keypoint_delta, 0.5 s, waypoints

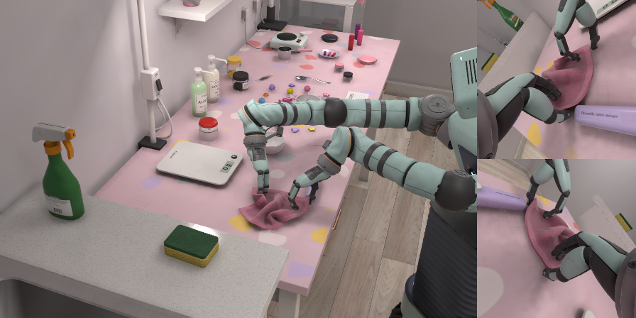R 71 903 1196, 1 100 -9, 10 -9 -99, 28, tips 13 19 105, 18 61 105, 4 60 105. L 177 894 1123, -6 100 -3, 92 7 40, 30, tips 13 -18 104, 18 -61 105, 4 -61 106. Camera 917, 0 56 83, 100 -1 0

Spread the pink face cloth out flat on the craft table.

R499506501502499485499501509t500507499i500494500m500492500 L498501500490499496512501505t500494500i500506500m500507499
